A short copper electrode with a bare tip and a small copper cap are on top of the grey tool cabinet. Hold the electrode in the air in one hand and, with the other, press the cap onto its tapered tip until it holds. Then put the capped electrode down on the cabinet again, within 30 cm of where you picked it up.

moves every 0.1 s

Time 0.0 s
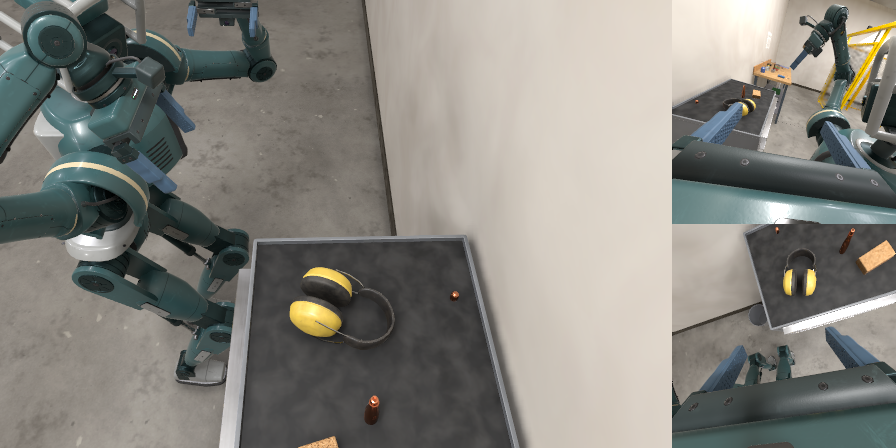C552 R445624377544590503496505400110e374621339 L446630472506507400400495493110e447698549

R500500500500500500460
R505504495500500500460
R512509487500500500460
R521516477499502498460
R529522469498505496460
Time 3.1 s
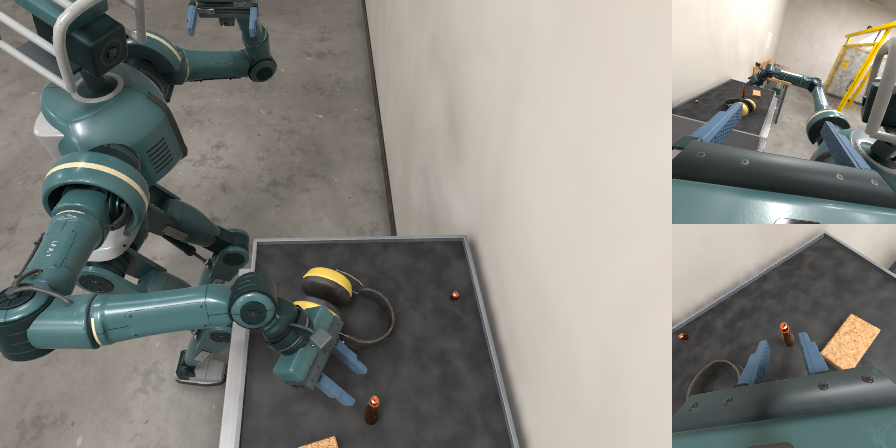C552 R512683314566569472461500408037e400647322 L446630472506507400400495493110e447698549

R519517490
R517517492
R514514494
R509509495
R506506497
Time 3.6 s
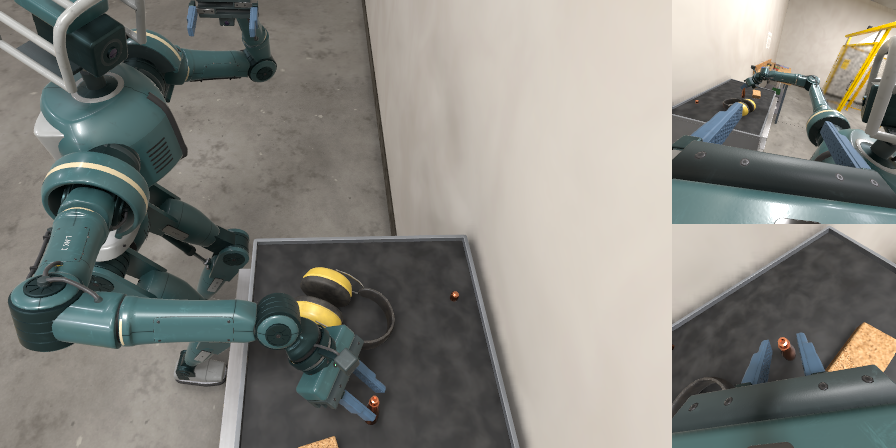C552 R519690310566569472461500408036e408645325 L446630472506507400400495493110e447698549

hold
hold
hold
hold
R500500499500500500464
hold
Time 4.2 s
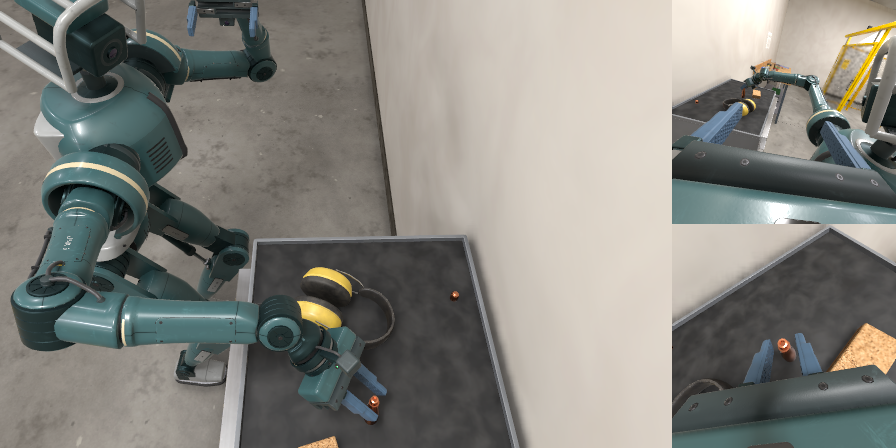C552 R520690310567569472461500408027e409645325 L446630472506507400400495493110e447698549

R500500500
hold
hold
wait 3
R500490501 L508504492500500500460
R501479504500498500500 L518509484501499500460
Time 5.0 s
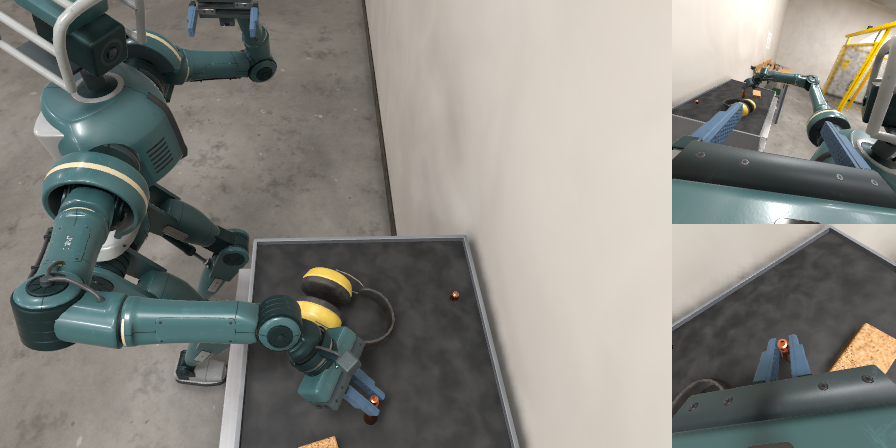C552 R520689310566569472461500408015e409645325 L447630471506507400400495493108e447698549

R503467512500492500500 L528515475504498501460
R503464522500487500500 L533518470506496501460
R504466533500484500500 L537520466508494501464
R504474540500483500500 L538521466508494501500
R504483545500483500500 L538522467508494501500
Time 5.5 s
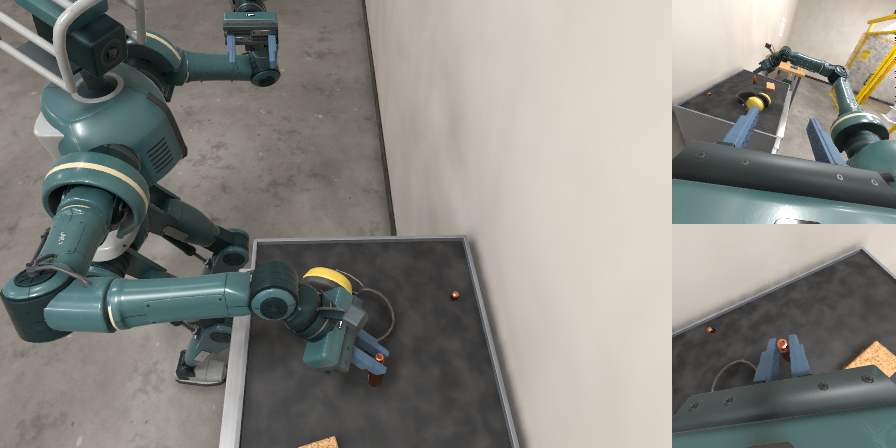C552 R521673323571570487482500402015e408641326 L464640455513518403401494486063e451698542

R504489547501483500500 L538522467508494502500e510496481
R504494549501483500500 L538522466509494502500e511494479
R504498549500483500500 L537522466509494501500e511492478
R504501549500483500500 L537523467509493501500e510492478
R503503549500483501500 L537523467508493501500
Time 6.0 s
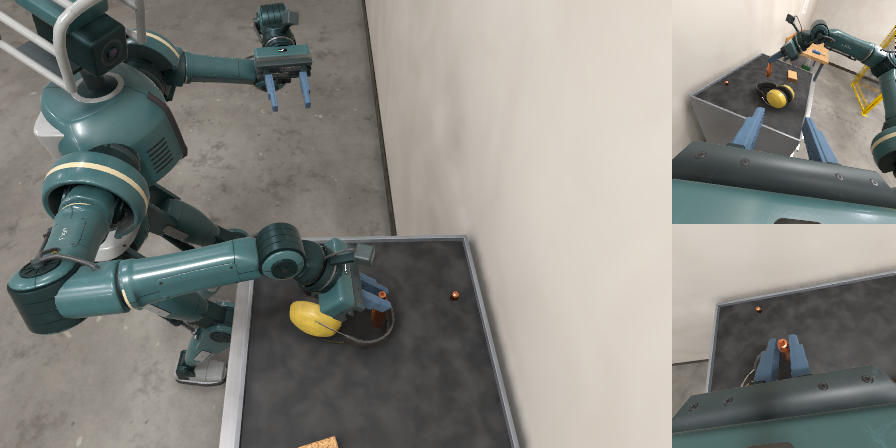C552 R523671348571570509513500401015e411639328 L484652437522534408403495475054e457694531

R503504548500483500500 L537523467508494501500
R502505548500483500500 L536524467508494501500
R502507548501484500500e515502505 L536524467508494501500
R502508548501484500500 L535525466508494501500
R502509547501483500500 L535526466509493502500
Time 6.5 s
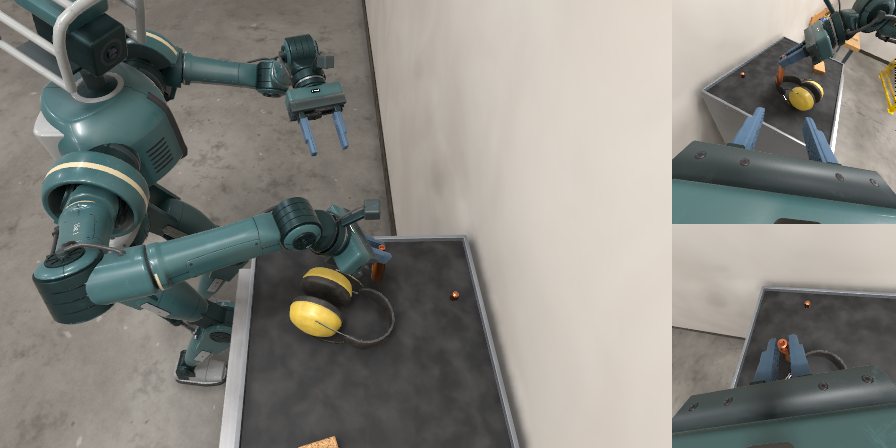C552 R524674374565570530542500409015e418638331 L502665420530548417406497465054e461689517

R502508544500484500500 L533527467508493502500
R501507537500490500500 L530527469507494501500
R501506529500495500500 L526527472506496500500
R501505521 L520523476504497500500
R501503514 L514519482
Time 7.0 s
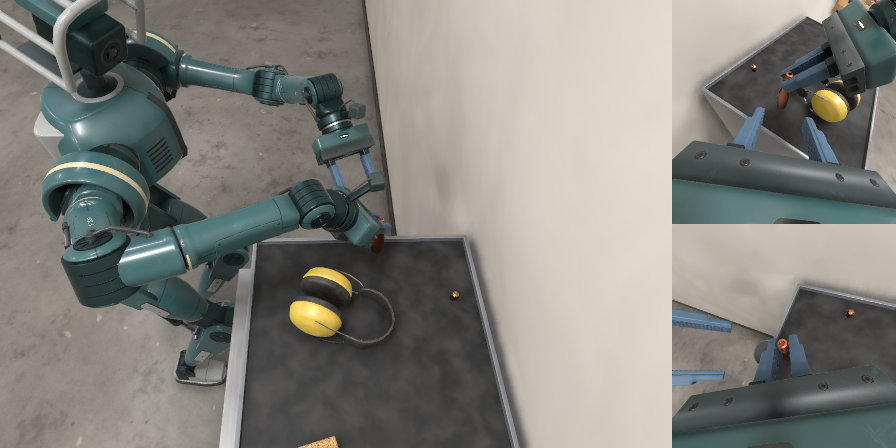C552 R525678391559571540556500417015e426636336 L517679405535558427410500457054e462684501

R500501507 L509513489
L505508494
hold
L500501499
hold
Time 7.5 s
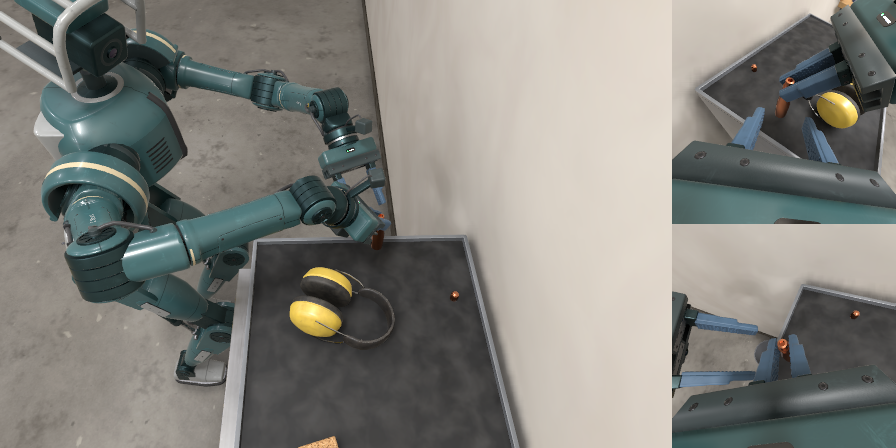C552 R525679393559571540556500417015e426636337 L519683402536558427410500456054e461685498

hold
hold
L502504496
L505509491500500501490
L507514485
L508516483499500500500
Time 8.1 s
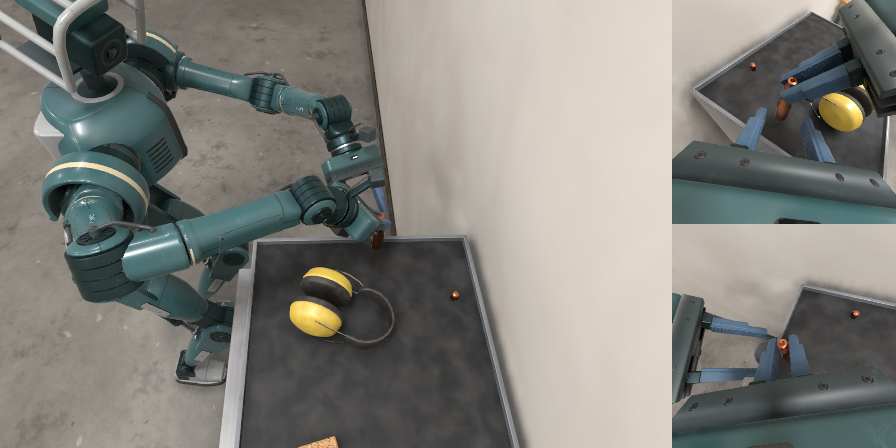C552 R525679393559571540556500417015e426636337 L521687398535558427410500456044e461685494

L508517482499500500500
L508517483
L507515485
L506512488500500500500
L505508492
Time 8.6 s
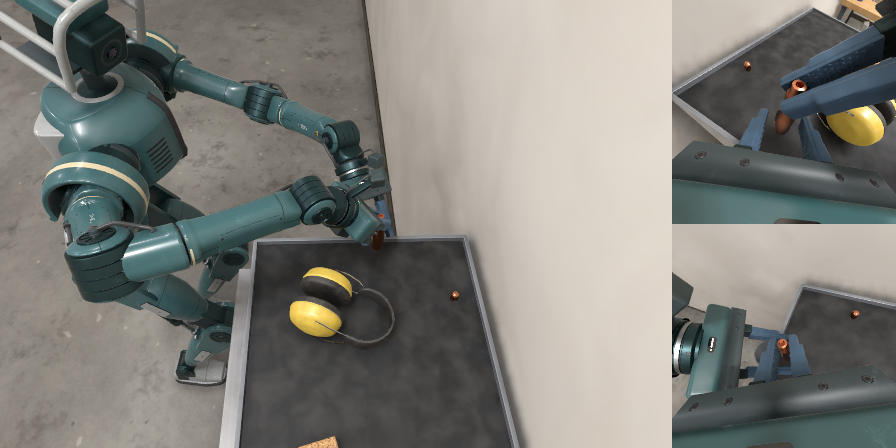C552 R525679393559571540556500417015e426636337 L525695390535558426410499457044e458685485

L503504494
L501502497
hold
hold
L500500501500500500460
